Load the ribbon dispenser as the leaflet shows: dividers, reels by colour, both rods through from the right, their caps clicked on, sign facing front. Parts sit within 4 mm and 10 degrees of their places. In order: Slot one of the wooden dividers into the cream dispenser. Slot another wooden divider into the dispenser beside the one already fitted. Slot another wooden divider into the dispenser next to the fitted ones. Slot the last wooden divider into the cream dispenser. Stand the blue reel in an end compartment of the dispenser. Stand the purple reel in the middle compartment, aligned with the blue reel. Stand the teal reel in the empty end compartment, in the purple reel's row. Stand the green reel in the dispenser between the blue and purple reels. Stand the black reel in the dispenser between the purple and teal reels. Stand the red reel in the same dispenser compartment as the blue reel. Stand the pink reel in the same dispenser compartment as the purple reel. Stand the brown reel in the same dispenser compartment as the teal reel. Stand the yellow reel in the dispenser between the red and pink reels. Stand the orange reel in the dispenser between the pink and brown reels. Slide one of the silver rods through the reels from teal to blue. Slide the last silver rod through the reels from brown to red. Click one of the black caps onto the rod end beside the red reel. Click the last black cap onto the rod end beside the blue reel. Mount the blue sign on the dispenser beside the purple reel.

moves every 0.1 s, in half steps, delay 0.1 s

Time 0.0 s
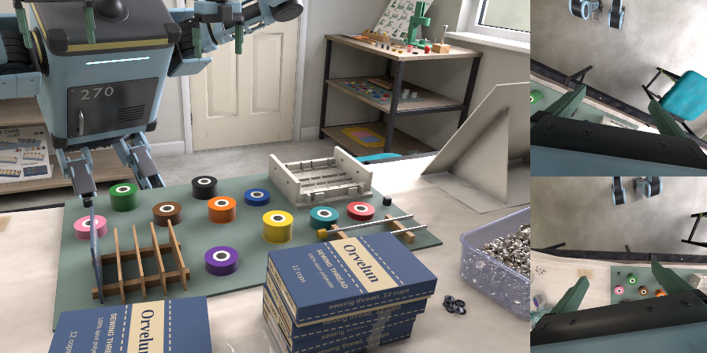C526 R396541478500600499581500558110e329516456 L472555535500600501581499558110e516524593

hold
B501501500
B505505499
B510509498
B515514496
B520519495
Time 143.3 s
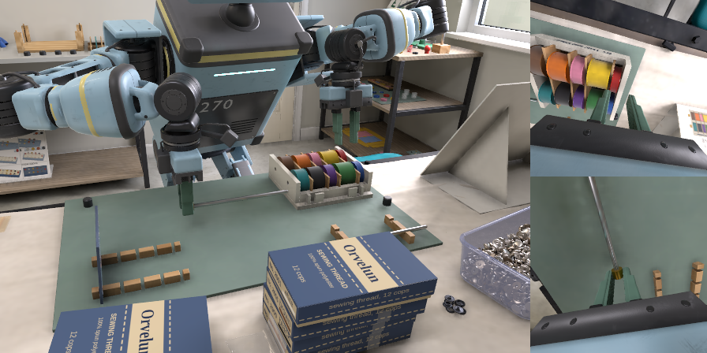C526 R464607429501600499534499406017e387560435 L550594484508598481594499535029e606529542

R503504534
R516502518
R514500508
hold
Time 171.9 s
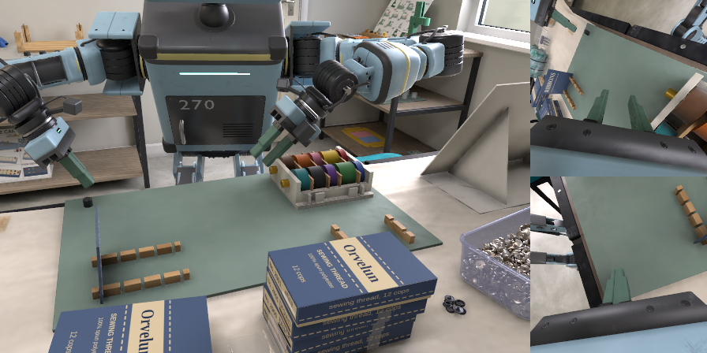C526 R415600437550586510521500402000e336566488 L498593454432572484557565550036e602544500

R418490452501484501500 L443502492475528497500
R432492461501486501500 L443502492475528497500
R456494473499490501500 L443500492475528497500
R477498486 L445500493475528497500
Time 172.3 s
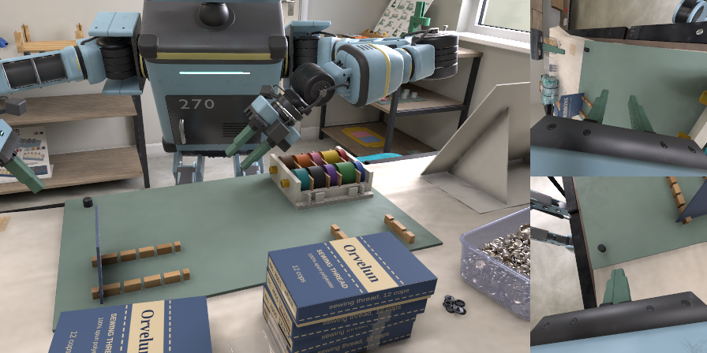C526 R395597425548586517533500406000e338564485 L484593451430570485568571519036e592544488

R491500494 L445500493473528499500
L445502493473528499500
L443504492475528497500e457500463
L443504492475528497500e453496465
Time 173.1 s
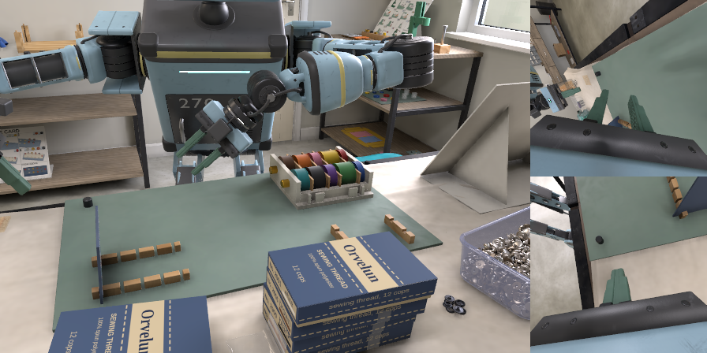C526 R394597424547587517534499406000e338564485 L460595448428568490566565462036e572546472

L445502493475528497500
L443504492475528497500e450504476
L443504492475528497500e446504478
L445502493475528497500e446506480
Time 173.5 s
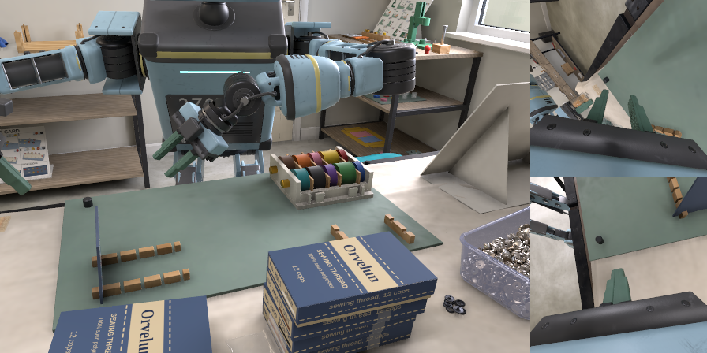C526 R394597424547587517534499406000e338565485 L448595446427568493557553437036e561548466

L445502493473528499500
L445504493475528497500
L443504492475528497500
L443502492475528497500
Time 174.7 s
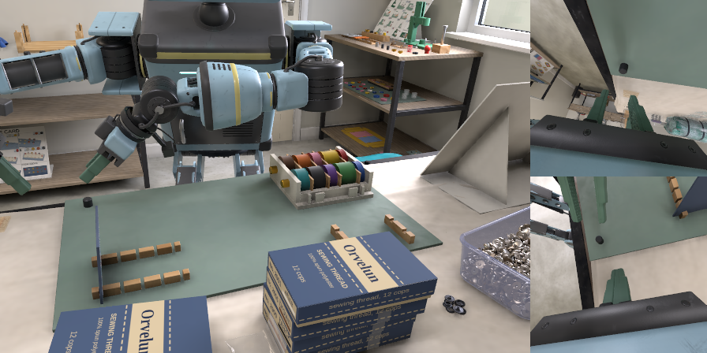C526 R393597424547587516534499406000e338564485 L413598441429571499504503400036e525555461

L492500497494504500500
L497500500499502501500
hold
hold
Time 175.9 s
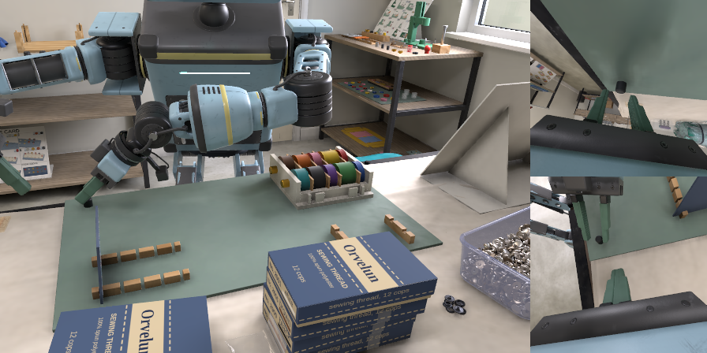C526 R393597424547587517534499406000e338564485 L411612442429571500501500400036e524563461

L500508500
hold
L500502500
hold
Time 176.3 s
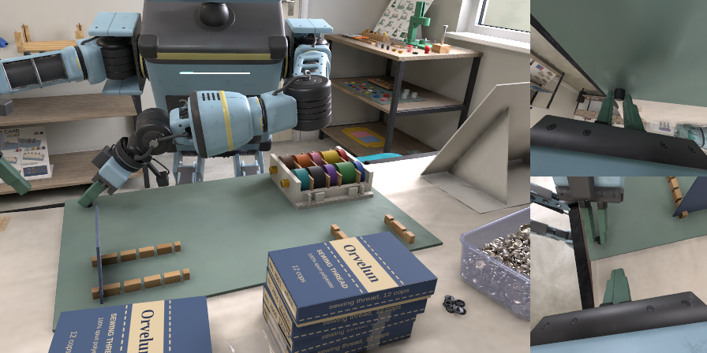C526 R394597424547587516534499406000e338564485 L411613442429571500501500400016e524564461

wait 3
L500492500503496500500
L500480500507492501500
L501462499511488506500
L506450497517482508500
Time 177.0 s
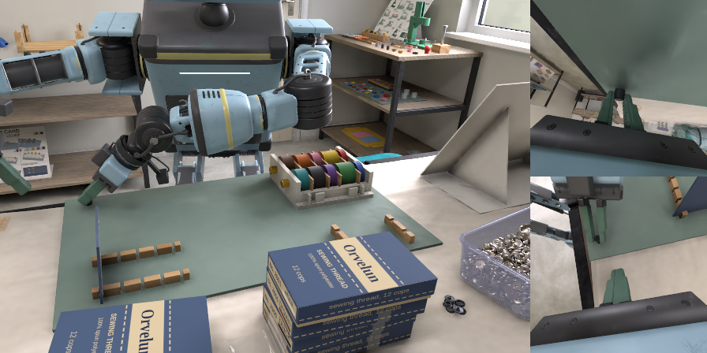C526 R393597424547587517534499406000e338564485 L411610442429570499505504400016e525562461

L517450500520478508500
R503500500 L534460506523478508500e545472497
R511500503 L552474510524476510500
R525502506 L568486514524476510500
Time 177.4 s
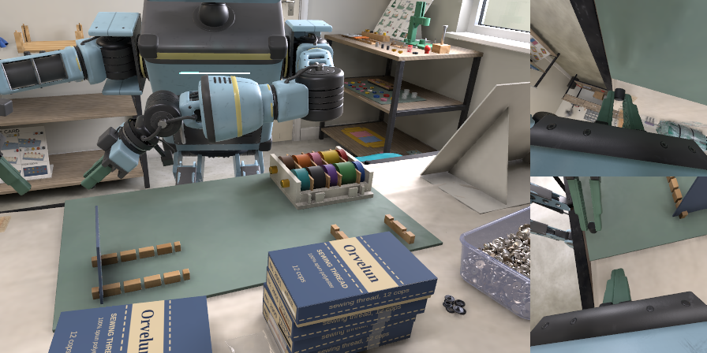C526 R394597424547587516534499406000e338564485 L415601442425566498518517403016e531558461

R550504510 L575492515524476510500
R574504514 L575490515524474510500e583486512
R593506520 L576490517524474510500e586486518
R603506524 L576492517524474510500e582492522
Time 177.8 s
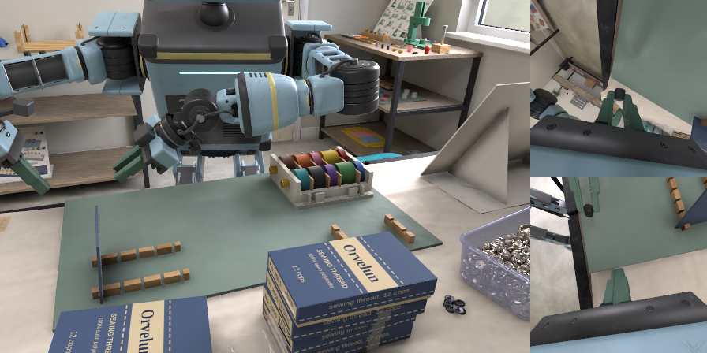C526 R406598427547587517534499406000e341566481 L432598446421560493536538415016e554554464

R606506524 L578492515527474510500e585500528
R608506522 L578492515527474510500e581506532
R608508522 L576492517524474510500e584510538
R608506522 L576492517524474510500e576512542
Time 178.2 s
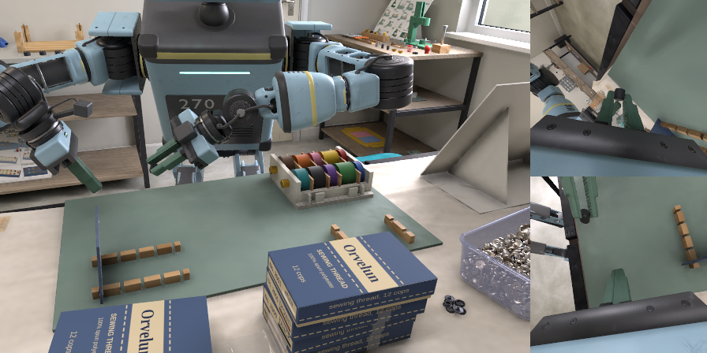C526 R430599432547587517534499406000e349568473 L449596449418556488548556432016e572555471

R608506522 L576490517525474511500e578512549
R608506522 L576490514525474511500
R606508524 L576492514524474510500
R606508524e569504456 L576494517525474508500
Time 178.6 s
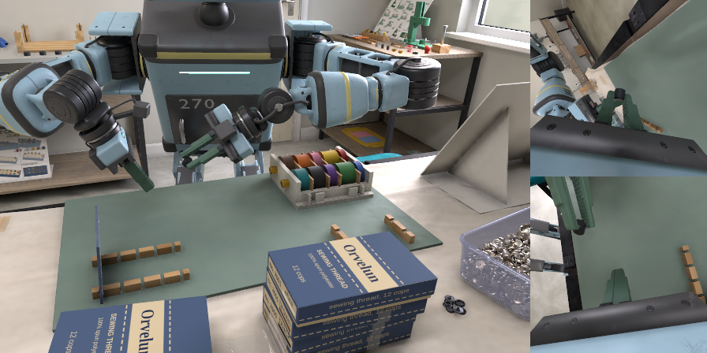C526 R450601437547587517534500406000e359570465 L464594452417552482554569452016e584557479

R608506522e576500457 L576496517524474510500
R608506522e580502462 L578498515524474510500
R608506522 L578498515524476510500
R606506524 L576500517524474510500
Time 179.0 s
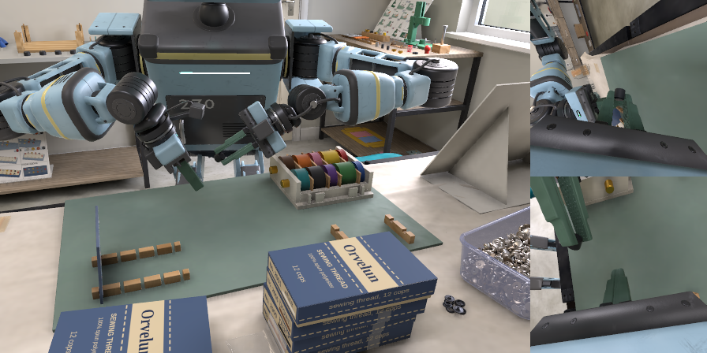C526 R476603443547587517535500406000e380571454 L483593457417550473555581480016e602559499

R603506524 L576500517524474510500
R599506522 L578500515524474510500e543490590
R583506518 L578500515525474511500
R568508517 L578500515527474510500
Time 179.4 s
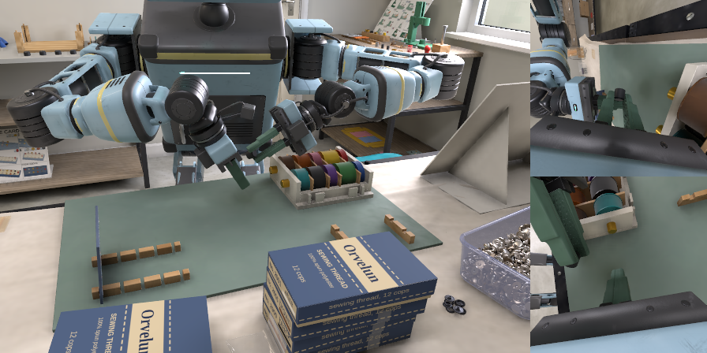C526 R498604448547587517535500406000e399571450 L500593460420549466550586506016e612559519

R551510514 L578500515525474508500
R538510513 L578502515524474510500
R521508507 L576502517524474510500
R510504504 L576500517524474510500
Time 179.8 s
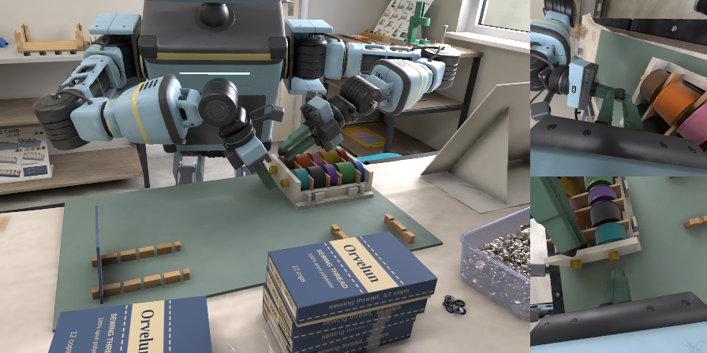C526 R508606451547587517535499406000e407572450 L517593464423550460539586532016e615558541

R503502500 L578500515524474510500
L578502515525474508500
L578500515525474508500
L578500515524474510500e487502572
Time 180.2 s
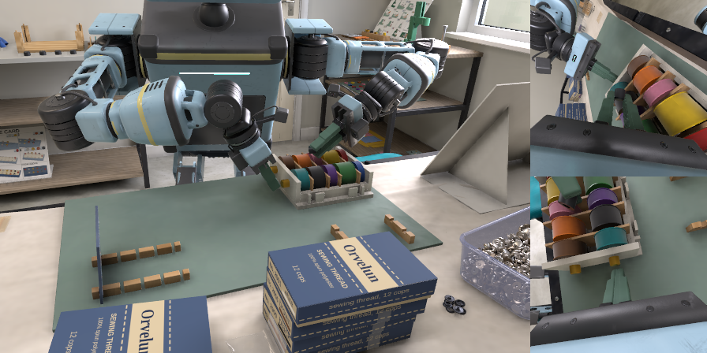C526 R509606451547587517534499406000e407572450 L533593468428552455525581554016e614556559

L578500515524474510500
L576500517524474510500
L574502517524474510500
L568502514523476508500
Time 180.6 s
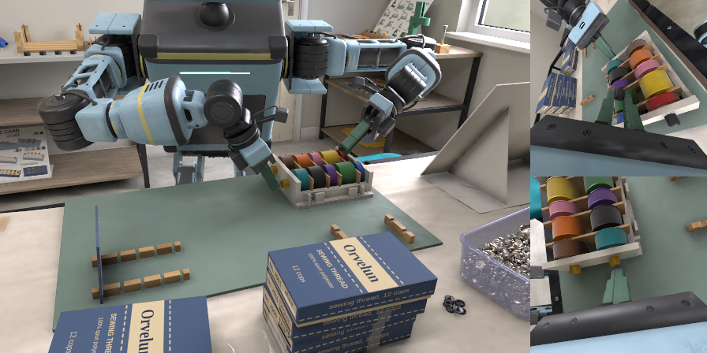C526 R509606451547587517534499406000e407572450 L548593471432555451509572569016e611556570

L561504513521478507500
L557506511518480507500
L547516507518480507500e493500518
L535526501518480507500
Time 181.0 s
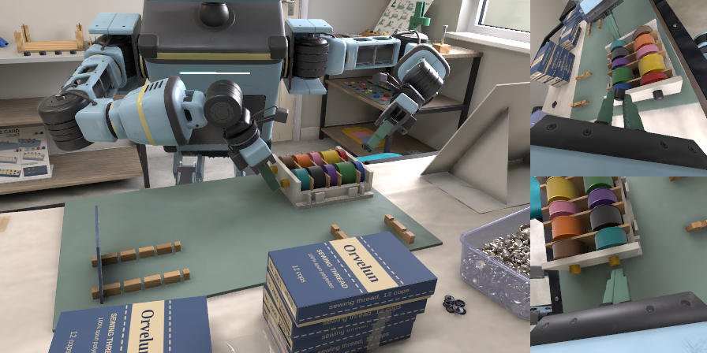C526 R509606451547587517534499406000e407572450 L561594474437559449492560579016e608555578

L518538493518482507500
L503544486516482507500
L494542486514482506500
L491536489513486504500
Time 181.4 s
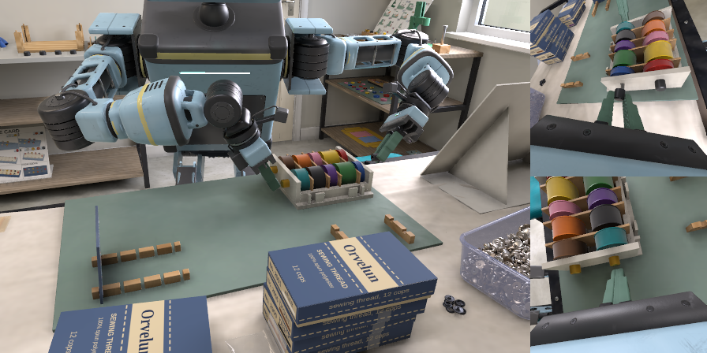C526 R509606451547587517534499406000e407572450 L566601473441562448477549584016e609554576

L491526494508490503500
L494516497504494501500
L496508499
hold
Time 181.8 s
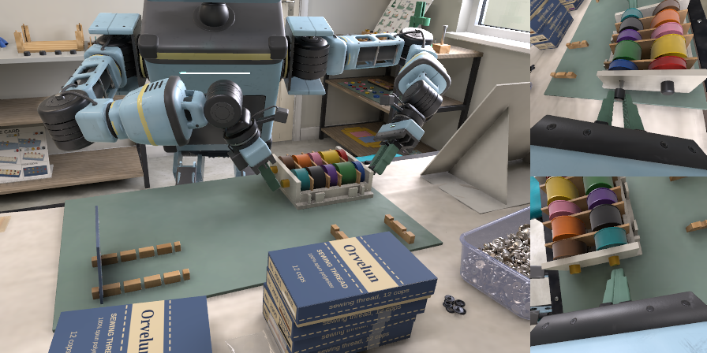C526 R509606451547587517534499406000e407572450 L564607471444564448469542585016e610553573

hold
hold
R504500504 L497500500
R507500507500502500500 L496500499501500501500
R506500506 L490500496
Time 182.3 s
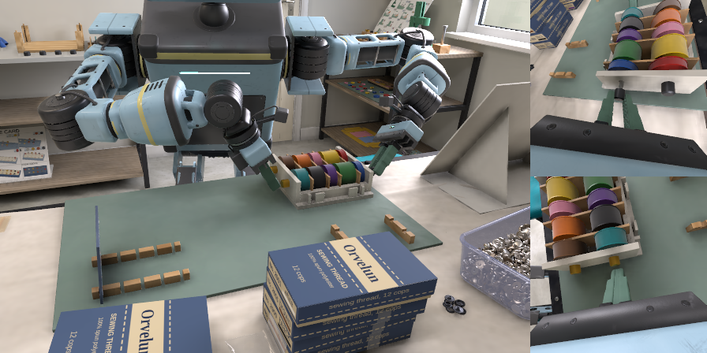C526 R509606451547587517534499406000e408572450 L564607471444564448469542585016e610553573

R503500503 L487500496500502500500
hold
hold
L500500500
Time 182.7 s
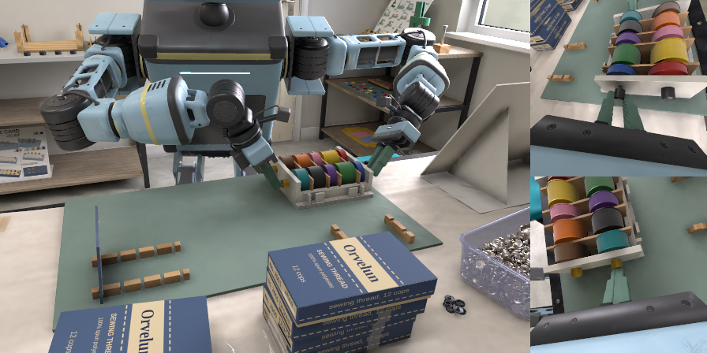C526 R510606452547587516534499406000e408572450 L562607470443564449469541586016e611553571

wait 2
L494500497
R503500500 L490500496
R504500501 L487500496
R508500503 L486500494
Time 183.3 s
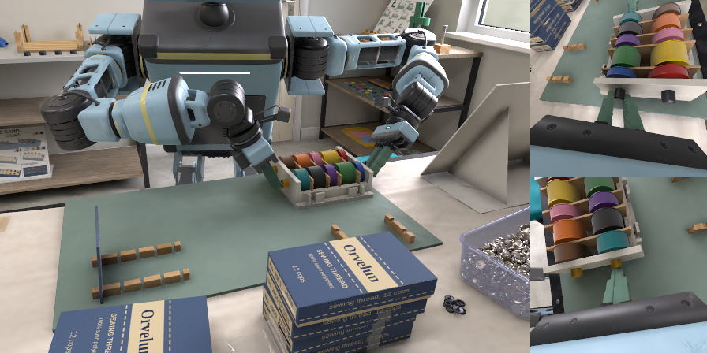C526 R510607452547587516533499406000e408572450 L561607470444565449469541586016e611553570

R514500506 L480500494
R517498508 L477500494
R518498510
R516498510
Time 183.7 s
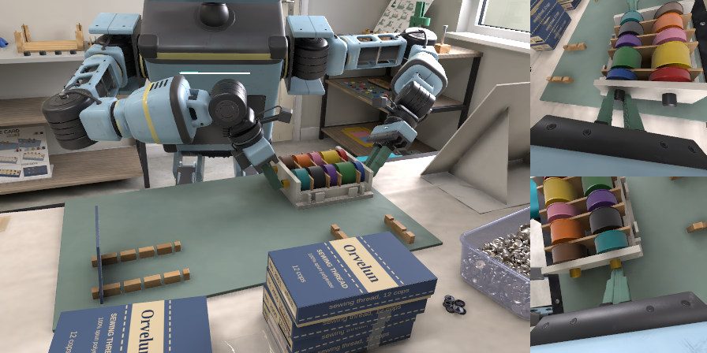C526 R510607451546588515533499406000e409572450 L560607469445565448469541586017e611552570

R507498507 L492500500
R499498504 L500500503
R494500500 L506502503
R490502496 L511500503
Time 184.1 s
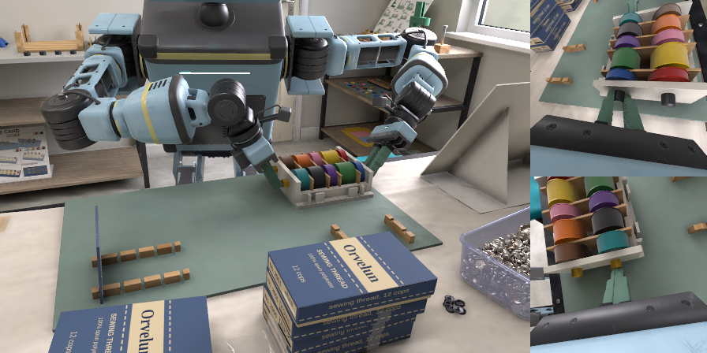C526 R509606452547587516534499406000e408572450 L560608470443564449469541586016e611552570

R492500497 L511500503
hold
hold
hold
hold
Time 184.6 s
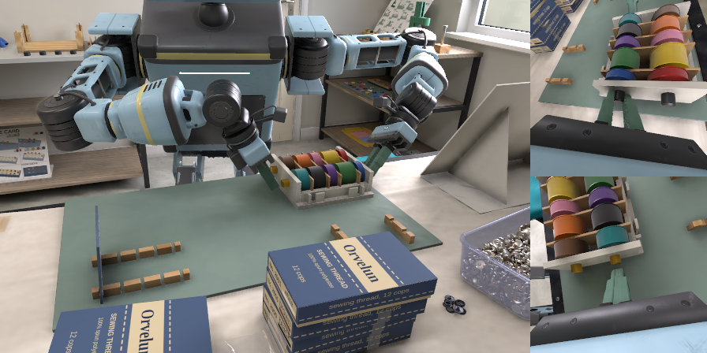C526 R508606451547587516534499406000e407572450 L560608470443564449470541586016e611553570

hold
R503500500
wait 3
R496500499 L507500501
R489500497 L506500500501498499516
R490500496 L504500501
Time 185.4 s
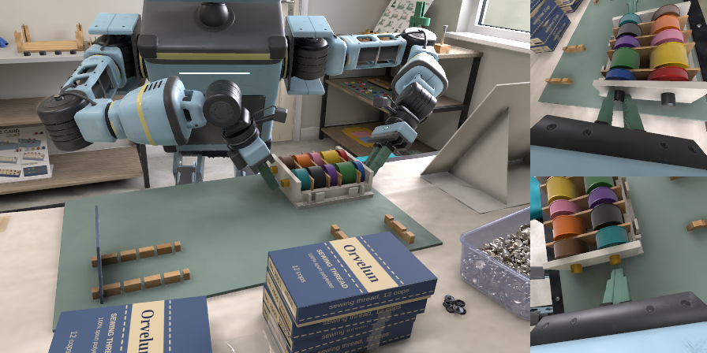C526 R508606451547587516534499406000e406572450 L560608470443564449469541586016e611552570

L504500501
hold
R497500500 L500498500
R489500497 L504488507e496504513
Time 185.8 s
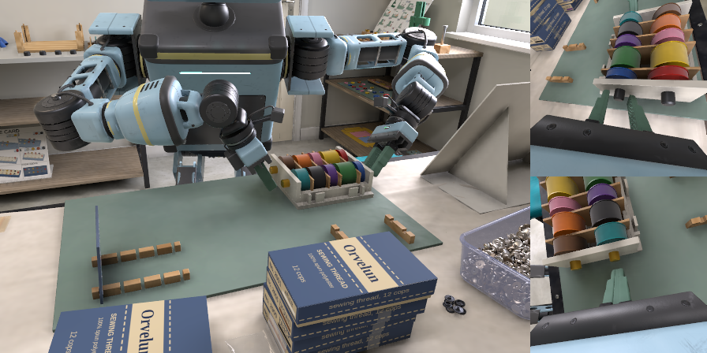C526 R507606451547587516534499406000e405572450 L561607470444565449469541586032e611552570

R479494493 L509476517e490506527
R482474493 L507464530500504497500
R489454497 L503458545503508492500
R496444499 L496456561504512484500
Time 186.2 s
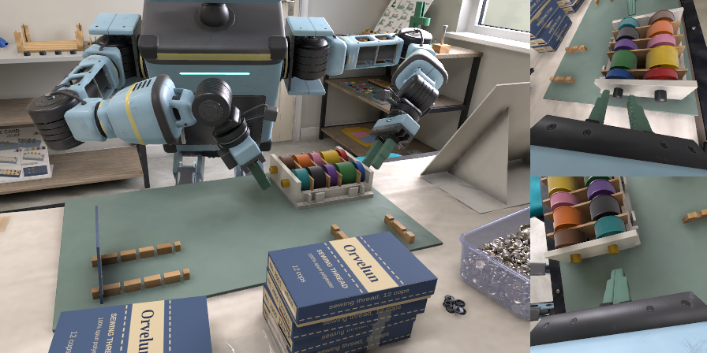C526 R503603450547587516534499406000e402570450 L562602475444566450471541586032e608552578

R499448499e504464496 L489456568506516483500
R500468500 L489464557506514486500
L493476538504510490500
R501500499 L496490518
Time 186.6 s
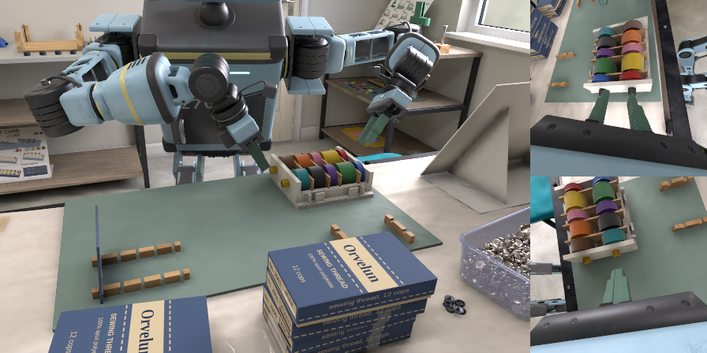C526 R503594450547587516534499406000e403565449 L560593487447574458484541590032e603549587

hold
hold
hold
B500500505
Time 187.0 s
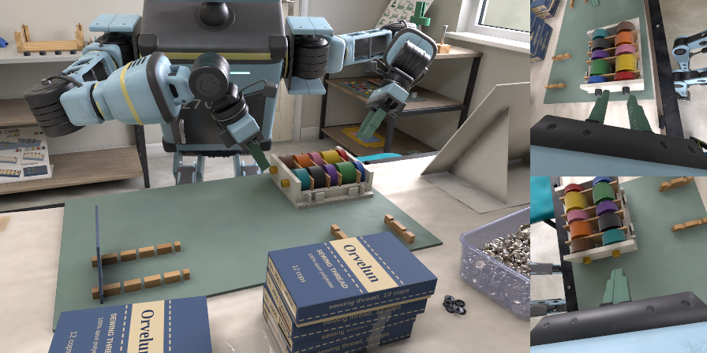C526 R503594449547587516534499406000e403565449 L560592489447574459486540590032e603549587

B500500519
B500500538
B500500551
B500500553
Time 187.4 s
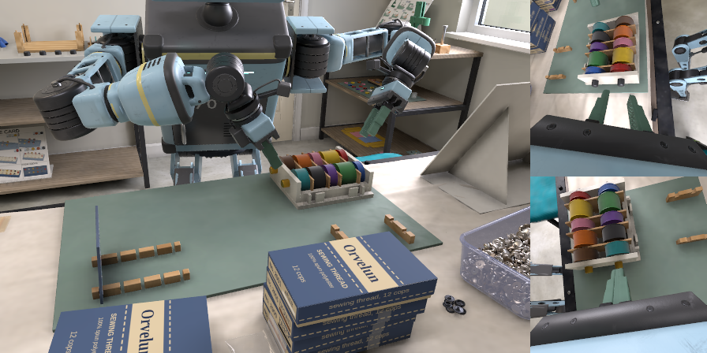C526 R514594453545587521543499410000e414565444 L566593498452574454477540589032e600549600

B500500546
B500500531
hold
hold
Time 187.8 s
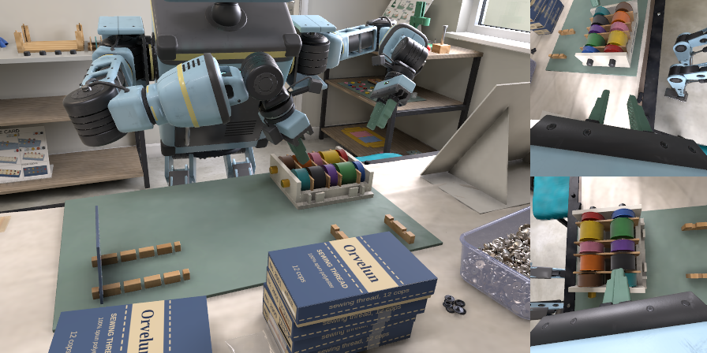C526 R524594459543587525551499414000e426565439 L572592508456574449469540586032e595549613

hold
hold
hold
R491498494500504500524
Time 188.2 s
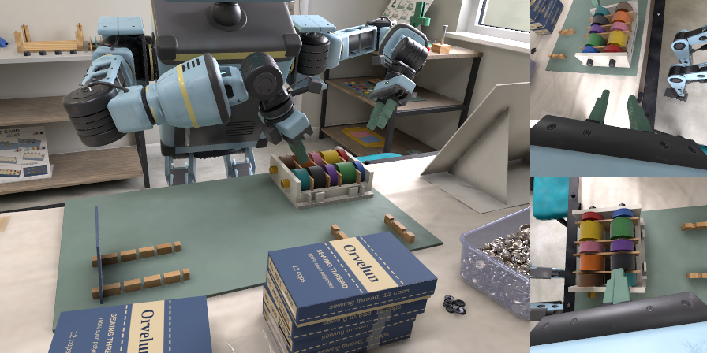C526 R524594458543587525551499414000e425565439 L572592508456574449469540586032e596549613

R482498484500510500500
R466494472500520500500
R450492462500528503500
R440492455500534503500
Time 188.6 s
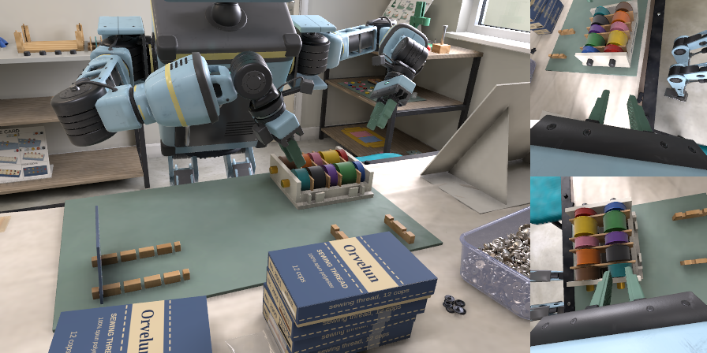C526 R517593453546587519539500408024e417564438 L572593508456574449469540586032e596549613

R436492451500538503500
R432490449500538503500
R432490449500538503500
R433490448500538503500
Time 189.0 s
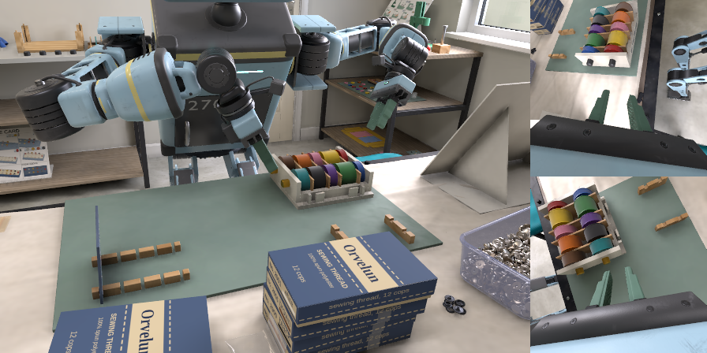C526 R504591443548588507515500401024e405563438 L572593508456574449469540586032e595549613

R433490448500538503500
R433490448500538503500
R433490451501538501500e439484516
R433490451500536503500
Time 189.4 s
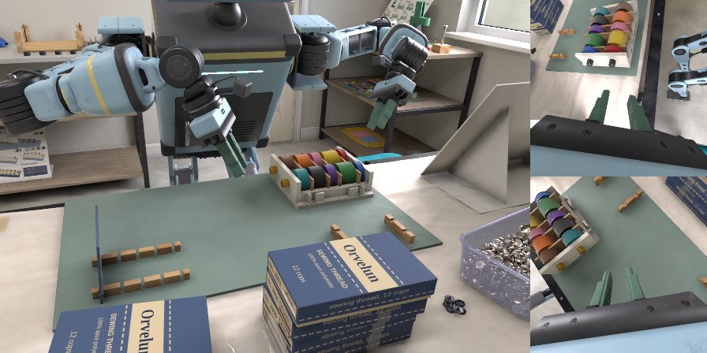C526 R488589431547588492482501402024e388560441 L572592508456574449469540586032e595549613

R432490449500536503500
R433492448500538503500
R433490448500538503500
R435490449500538503500
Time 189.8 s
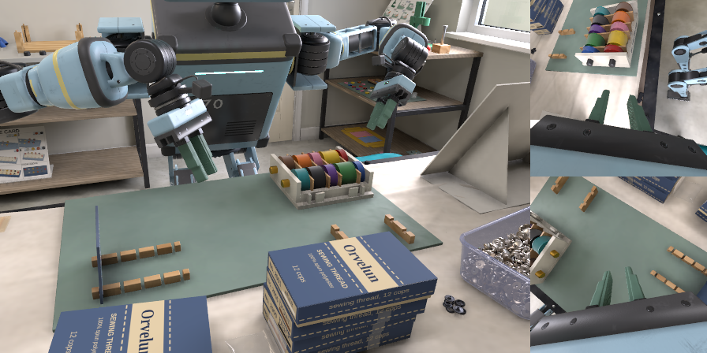C526 R474586419541589480456500410024e378558445 L572593508456574449469540586032e595549613

R435490449500538503500
R432490449500538503500
R432490449500538503500
R435492446500538503500e480488511
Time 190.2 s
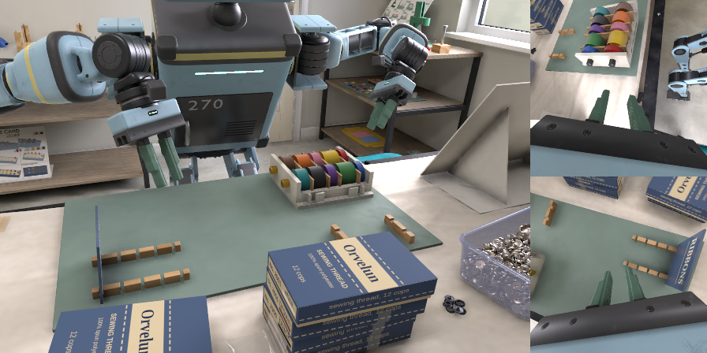C526 R459584408532590469432499427024e372557449 L572592508456574449469540586032e596549613

R440494444500538503500e486488509
R443498441500538503500e493492504
R447502437500538503500e500496500
R453506437500536503500e507498496
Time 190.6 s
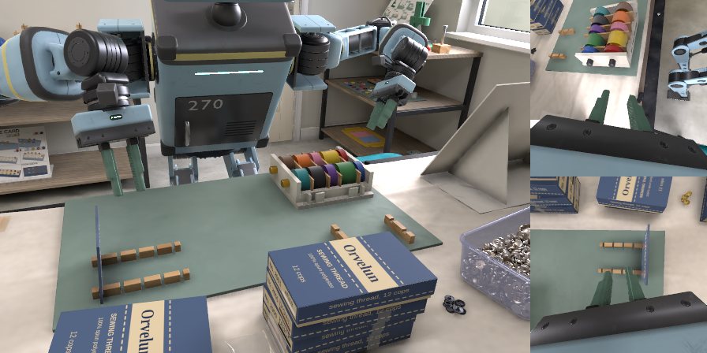C526 R447584395521590462414499449024e370555450 L572593508456574449469540586032e595549613

R460504444500532503500
R472504460499522501500
R482502476499514501500
R491500489
